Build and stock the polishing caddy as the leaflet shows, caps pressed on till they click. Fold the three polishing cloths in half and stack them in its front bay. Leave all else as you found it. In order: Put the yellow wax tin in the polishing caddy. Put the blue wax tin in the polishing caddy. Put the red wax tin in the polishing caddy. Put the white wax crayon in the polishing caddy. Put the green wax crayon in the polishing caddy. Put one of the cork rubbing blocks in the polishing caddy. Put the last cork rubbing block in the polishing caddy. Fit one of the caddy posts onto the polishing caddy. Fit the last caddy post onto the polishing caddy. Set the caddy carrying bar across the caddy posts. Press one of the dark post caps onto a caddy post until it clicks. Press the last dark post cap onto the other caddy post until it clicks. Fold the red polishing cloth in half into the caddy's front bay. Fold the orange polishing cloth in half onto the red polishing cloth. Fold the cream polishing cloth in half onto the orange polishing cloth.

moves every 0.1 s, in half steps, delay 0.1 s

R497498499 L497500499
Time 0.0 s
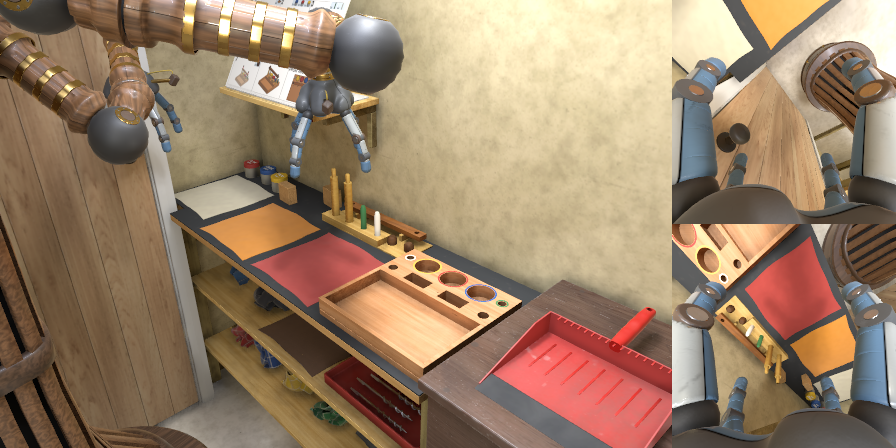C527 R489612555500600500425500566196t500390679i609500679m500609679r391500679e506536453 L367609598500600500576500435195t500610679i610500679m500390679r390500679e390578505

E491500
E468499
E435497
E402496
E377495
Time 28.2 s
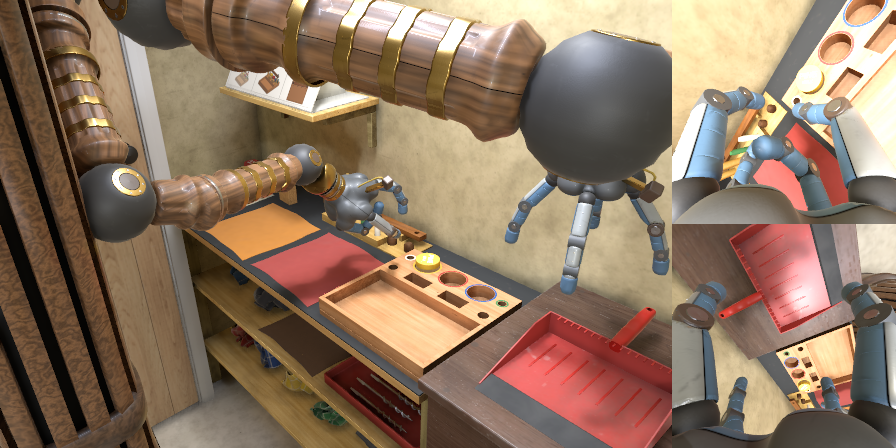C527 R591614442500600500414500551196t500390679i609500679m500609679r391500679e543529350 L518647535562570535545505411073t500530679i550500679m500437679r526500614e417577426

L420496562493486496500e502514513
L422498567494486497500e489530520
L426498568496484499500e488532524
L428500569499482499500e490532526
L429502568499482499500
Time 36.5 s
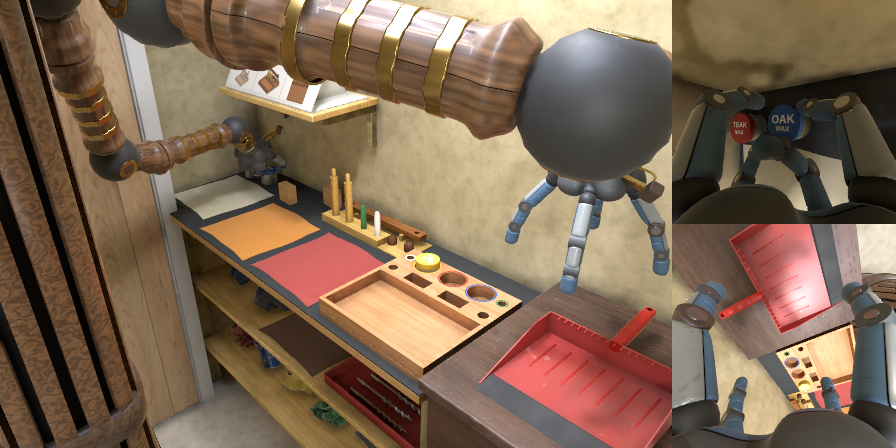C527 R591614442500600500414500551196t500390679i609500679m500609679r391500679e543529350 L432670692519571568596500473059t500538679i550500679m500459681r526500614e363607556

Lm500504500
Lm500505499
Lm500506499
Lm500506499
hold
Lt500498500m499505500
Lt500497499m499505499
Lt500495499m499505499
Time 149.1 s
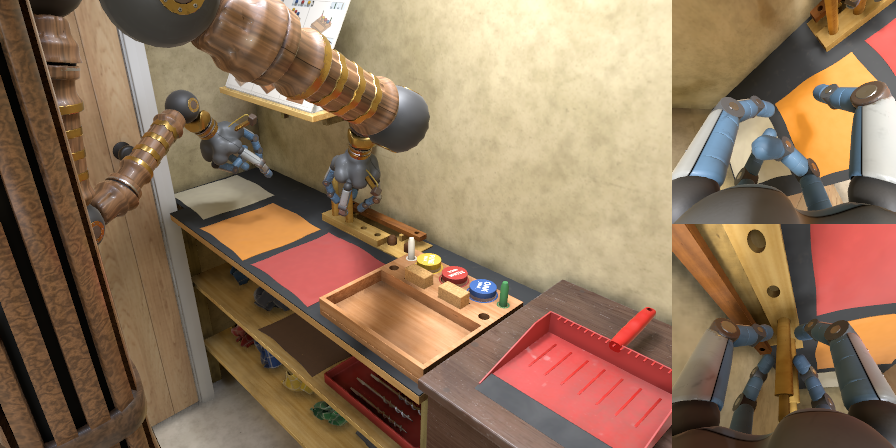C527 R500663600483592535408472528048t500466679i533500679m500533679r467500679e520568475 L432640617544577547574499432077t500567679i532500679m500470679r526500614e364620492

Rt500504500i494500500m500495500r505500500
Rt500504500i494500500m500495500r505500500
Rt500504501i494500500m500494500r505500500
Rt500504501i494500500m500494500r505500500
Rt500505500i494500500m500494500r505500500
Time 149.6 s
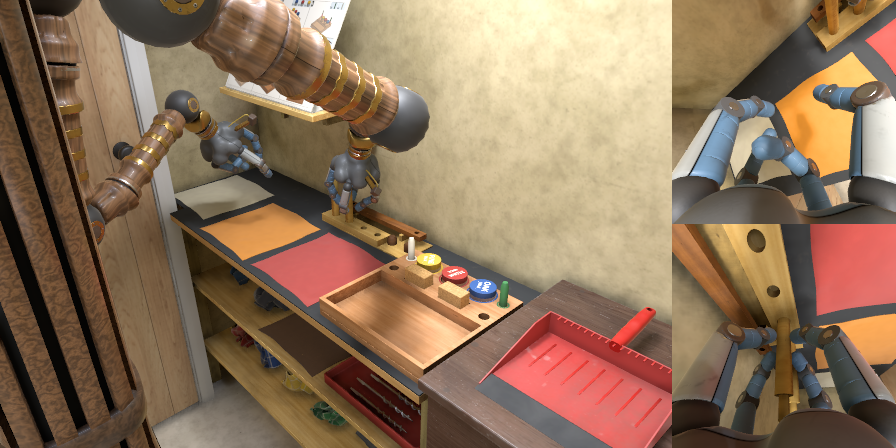C527 R500663600483592535408472528035t500472679i524500679m500526679r474500679e520568475 L432640617544577547574499432077t500567679i532500679m500470679r526500614e364620492

Rt500506499i493500499m500494499r506500499
Rt500506499i493500499m500494499r506500499
Rt500505500i498500499m500494500r503500500
Rt500501500i497500499m500499500
Rt500505497i489500494m500491495r510500495
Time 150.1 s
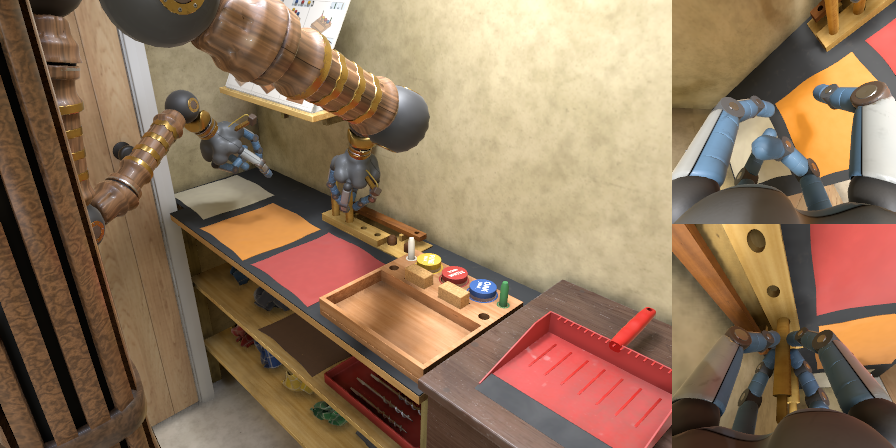C527 R500663600483592535408472528021t500479679i519500680m500519679r479500680e520568475 L432640617544577547574499432077t500567679i532500679m500470679r526500614e364620492

Rt500511493i480500489m500483489r518500489
Rt500515491i476500485m500478486r523500485
Rt500514492i477500486m500480488r522500487
hold
hold
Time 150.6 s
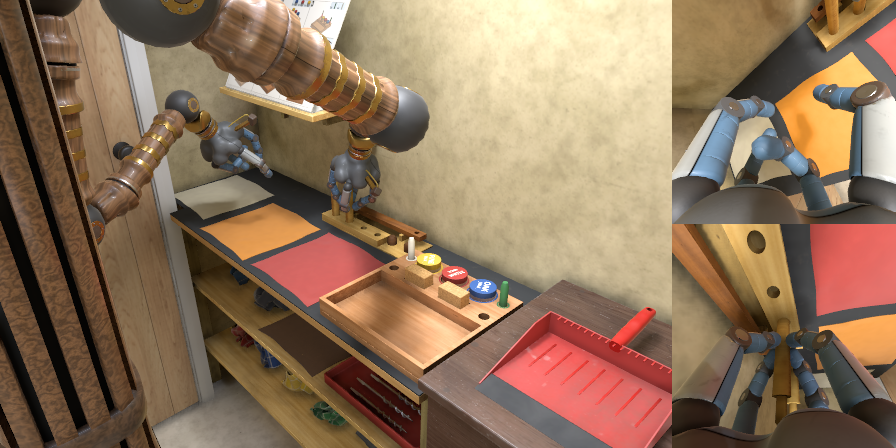C527 R500663600483592534408473528017t500480678i517500679m500517678r480500678e520568475 L432640617544577547574499432077t500567679i532500679m500470679r526500614e364620492

R498488496
R498480496
R500476497
R499476499e509486503
R499476499
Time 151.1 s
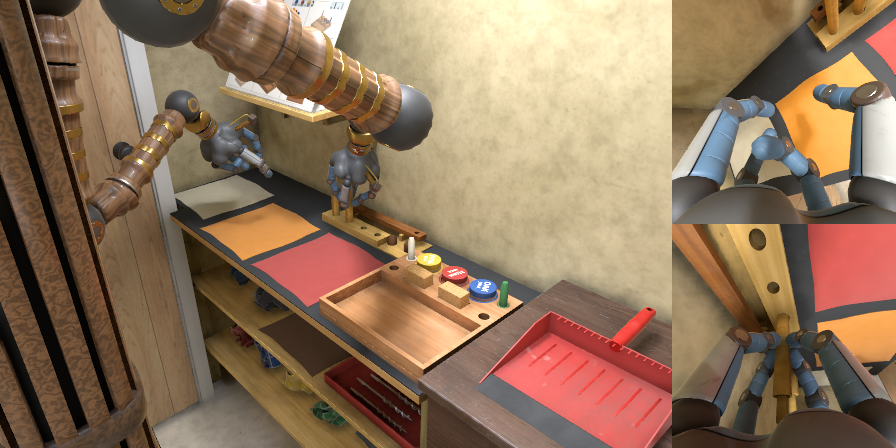C527 R500659600483592535408473528017t500480678i517500679m500517678r480500678e521567475 L432640617544577547574499432077t500567679i532500679m500470679r526500614e364620492

R500478497
hold
R500494494
R498498496
hold
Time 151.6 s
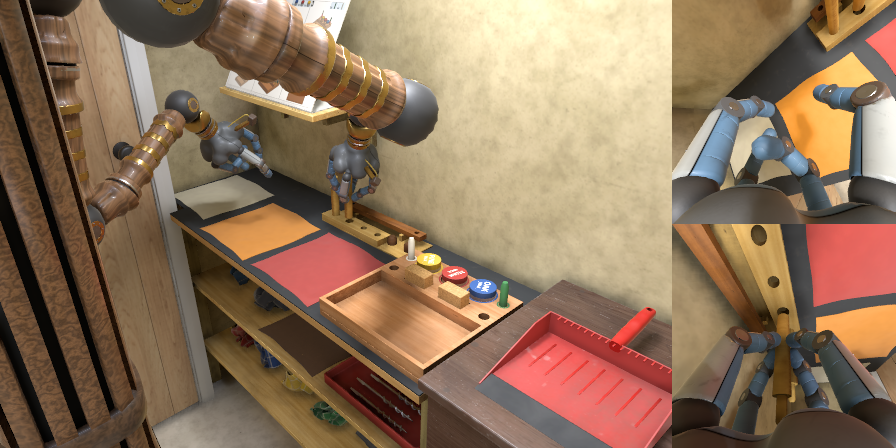C527 R499656600483592535408472528017t500480678i517500679m500517678r480500678e523565474 L432640617544577547574499432077t500567679i532500679m500470679r526500614e364620492

hold
hold
R504492487
R506484476
R510480463
R514478453
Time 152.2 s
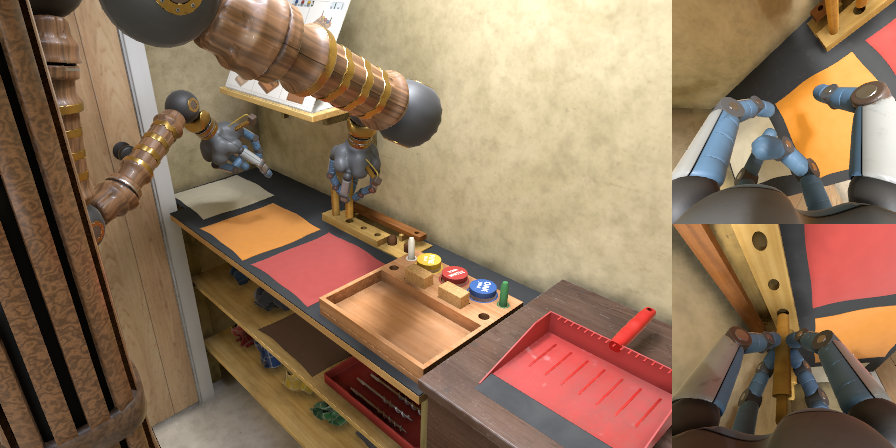C527 R500654598483592535408472528017t500480678i517500679m500517678r480500678e525565472 L432640617544577547574499432077t500567679i532500679m500470679r526500614e364620492

R518480440500498500500i478499487m499481488r521501488
R520482429499496499500e539500441
R521484424499494499500e539496441
R520486426497492500500
R520490426496492499500
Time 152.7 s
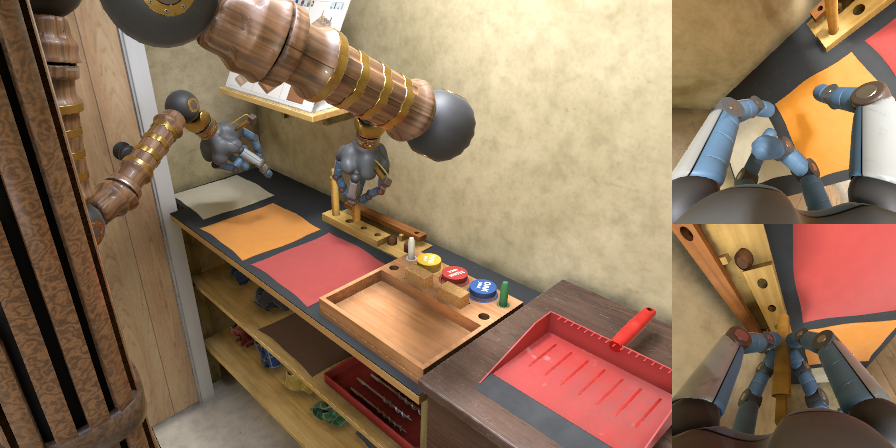C527 R505650581484592535407474526017t500480678i517500679m500517678r480500678e536566456 L432640617544576547574499432077t500567679i532500679m500470679r526500614e364620492

R521490424496492499500
R521490424496492499500
R521492424496492499500e525492441
R521494424e523492437
R524496424e519496433
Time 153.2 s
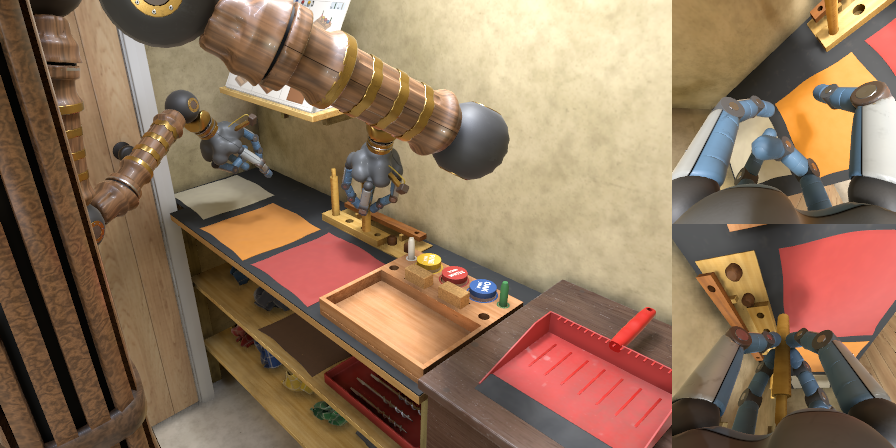C527 R511647561483593531405476520017t500480678i517500679m500517678r480500678e543566438 L432640617544576547574499432077t500567679i532500679m500470679r526500614e364620492

R524496424e516498430
R524496424
R526496425
R526496428
R525498435
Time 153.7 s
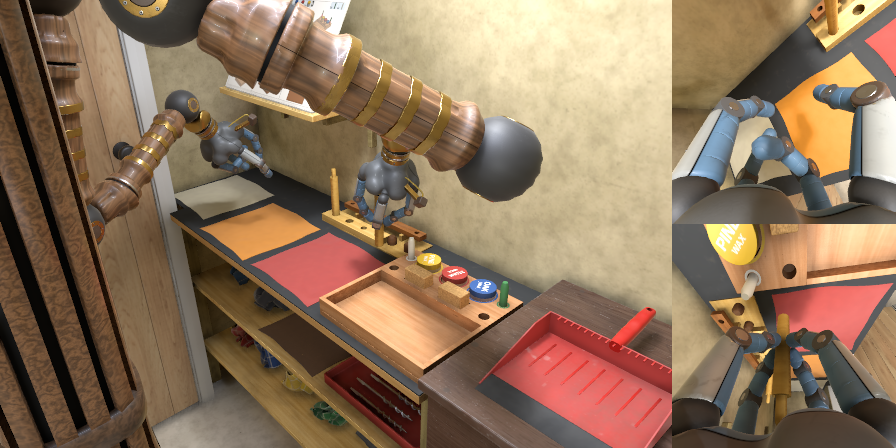C527 R518646541483594531405476520017t500480678i517500679m500517678r480500678e547566417 L432640617544576547574499432077t500567679i532500679m500470679r526500614e364619492

R522500444
R518508460i478498487m498481489
R512516476
R508518486
R504514490e501498499
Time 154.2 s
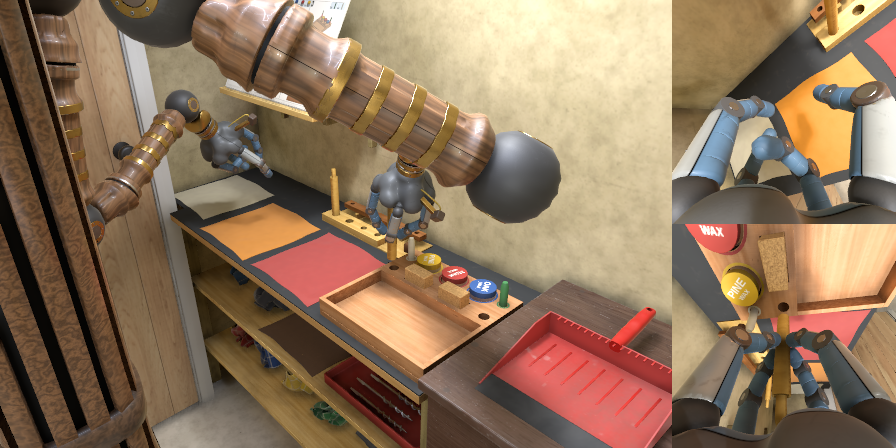C527 R523648527482594531405476520017t500480678i517500679m500517678r480500678e547566404 L432640617544576547574499432077t500567679i532500679m500470679r526500614e364619492

hold
hold
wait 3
R497498500
hold
R497498500
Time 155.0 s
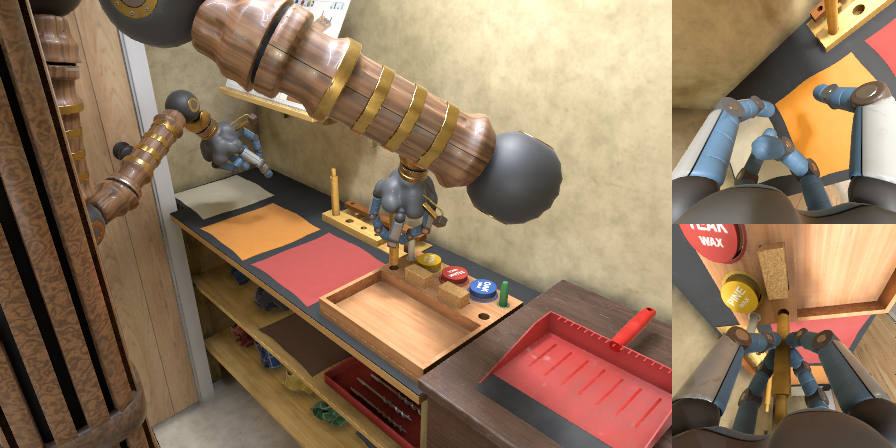C527 R524650526482594530405476520017t500480678i517500679m500517678r480500678e547566403 L432640617544577547574499432077t500567679i532500679m500470679r526500614e364620492

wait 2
R497500500
R497502500500500497500
R499504499
R499504499
R499504499499500499500
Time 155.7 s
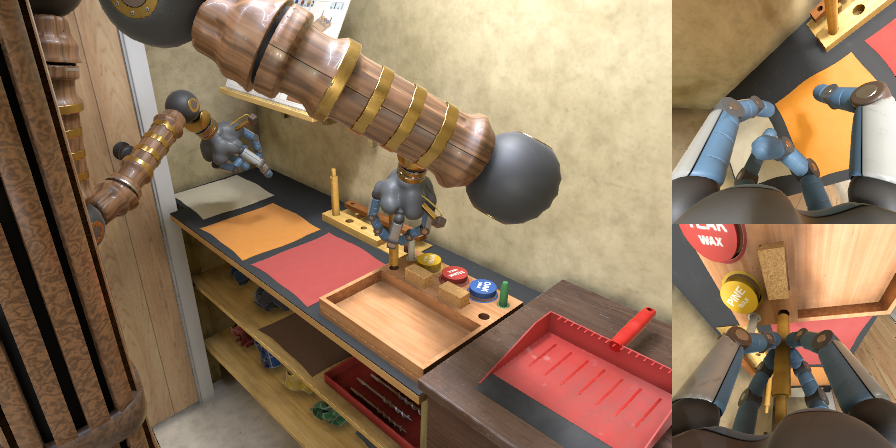C527 R524651527483594530405477520017t500480678i517500679m500517678r480500678e547566404 L432640617544577547574499432077t500567679i532500679m500470679r526500614e364620492

R499504499
R499504499
R499506499
R499506499
R499508499
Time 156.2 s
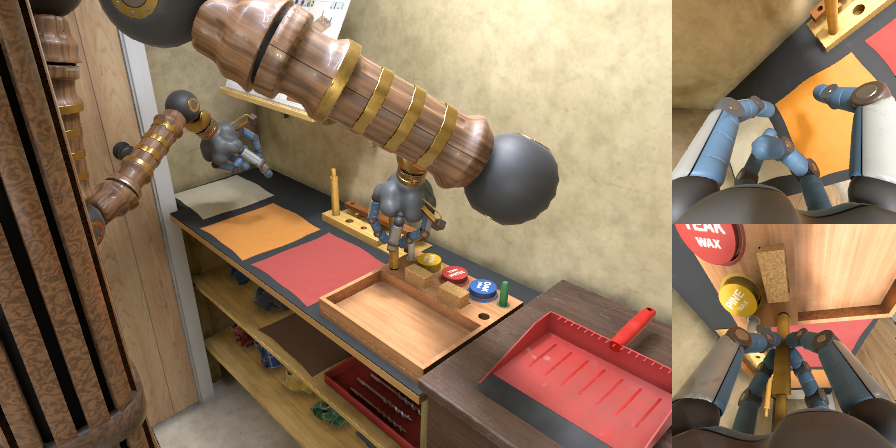C527 R524653527484594529405477520017t500480678i517500679m500517678r480500678e547566404 L432640617544577547574499432077t500567679i532500679m500470679r526500614e364620492

R499508499
R499508499
R499506499
R497506500
R497508500
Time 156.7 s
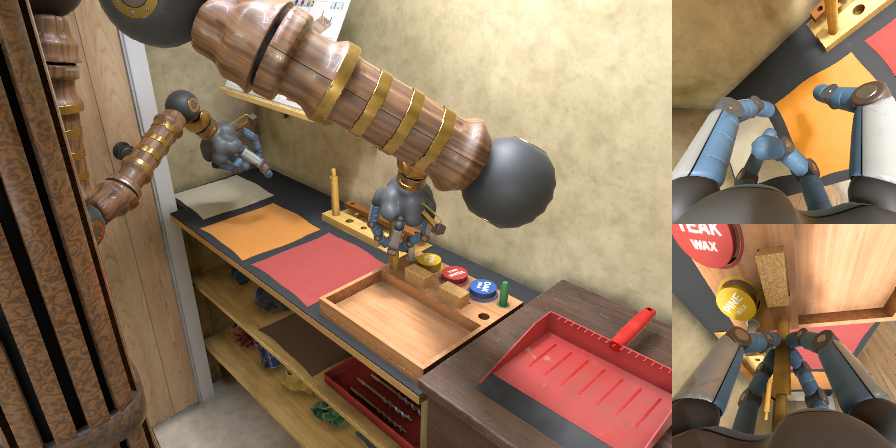C527 R524655527484594529405477520017t500480678i517500679m500517678r480500678e546567404 L432640617544577547574499432077t500567679i532500679m500470679r526500614e364620492

R499508499
R499508499
R499508499
R497508497
R499508499
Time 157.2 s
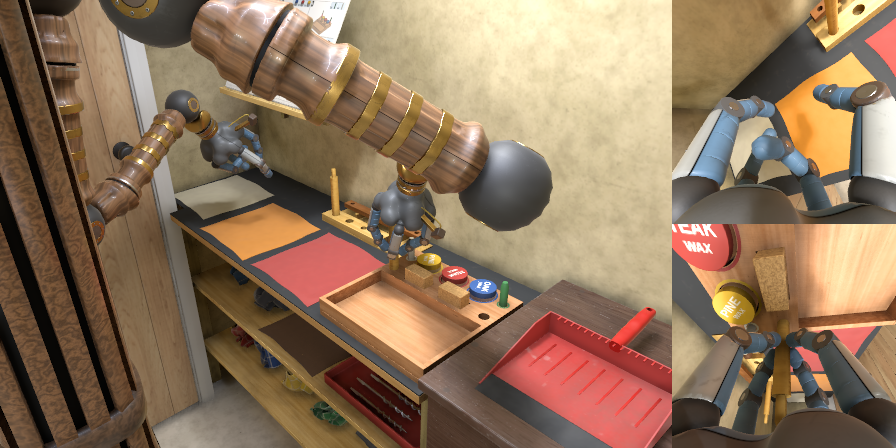C527 R524658527484594529405477520017t500480678i517500679m500517678r480500678e545569405 L432640617544577547574499432077t500567679i532500679m500470679r526500614e364620492

R499506499
R499506499
R499508499
R499508499
R497506500
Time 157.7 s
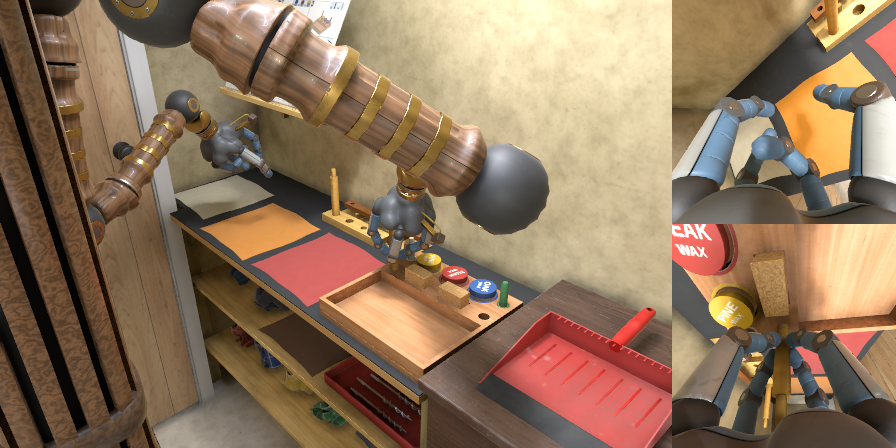C527 R524661526484594529405477520017t500480678i517500679m500517678r480500678e544570405 L432640617544577547574499432077t500567679i532500679m500470679r526500614e364620492

hold
R499498499
hold
hold
hold
hold
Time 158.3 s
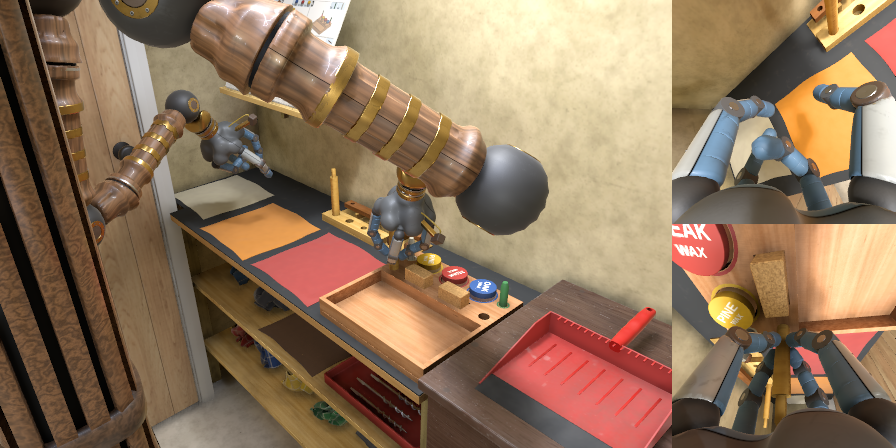C527 R524661526484594529405477520017t500480678i517500679m500517678r480500678e544570405 L432640617544577547574499432077t500567679i532500679m500470679r526500614e364620492

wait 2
R497500500
R497502500
R499504499
R499506499
R499508499
R499510499i478497487m498482489r522500487
R499512499
R499512499499500499500
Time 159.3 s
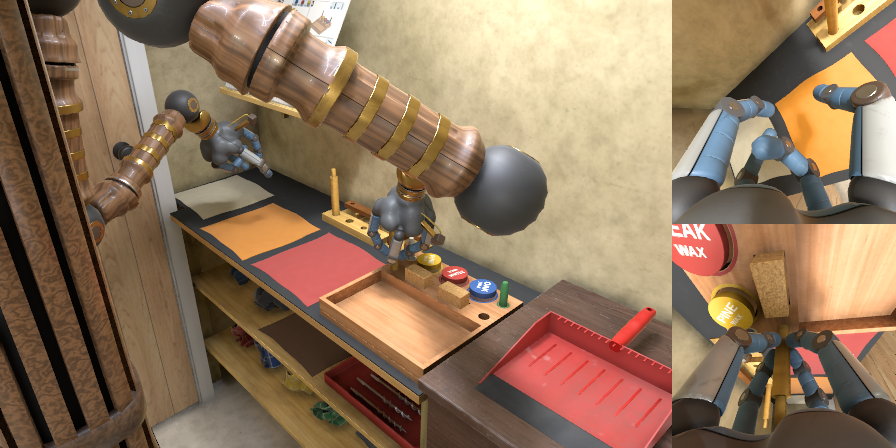C527 R524661526484594530405477520017t500481678i517500679m500517678r480500678e544570405 L432640617544576547574499432077t500567679i532500679m500470679r526500614e364620492

R499514499
R497516500
R497518500500500500500i478500487m501480489r521500488
R499518499
R499520499
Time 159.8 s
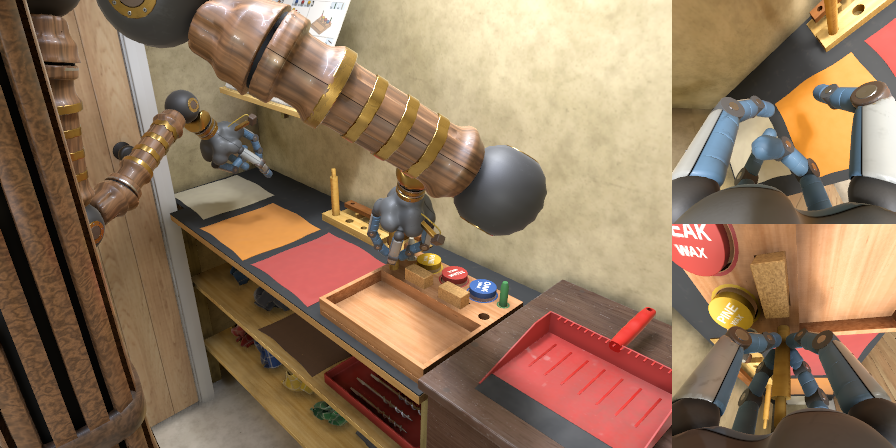C527 R524661526484594530404478519017t500481677i516501678m499517678r480500678e544570405 L432640617544576547574499432077t500567679i532500679m500470679r526500614e364620492

R497522500
R500500500500500500500
R497498500
hold
hold
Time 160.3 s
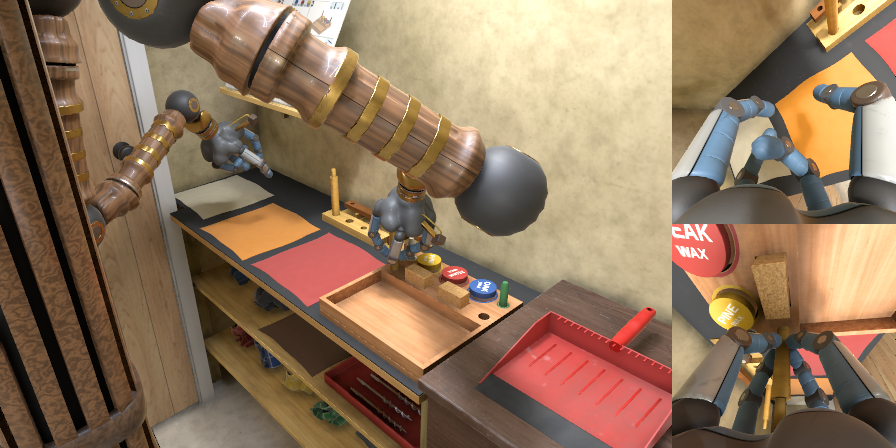C527 R524661526484594529404478519016t500482677i516502678m500518678r480500679e544570405 L432640617544577547574499432077t500567679i532500679m500470679r526500614e364620493

hold
hold
Rt500511494i481498489m500482489r520500489
R496500499500500500500t500505498i491499496m500492496r509500496
Rt500499500i500500501m500501500r499500500
Rt500499500i501500500
